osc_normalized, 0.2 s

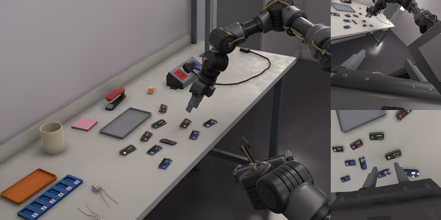R 410 -660 98, 37 -15 -92, -67 -72 -15, 46. L 428 30 292, -40 -85 -34, -89 28 36, 110. Camera 874 958 974, -19 -86 -47, -97 23 -3

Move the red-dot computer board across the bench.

[0.238, 0.175, -0.038, -0.029, 0.074, 0.000, 0.16, 0.000, 0.000, 0.000, 0.000, 0.000, 0.000, -1.00]
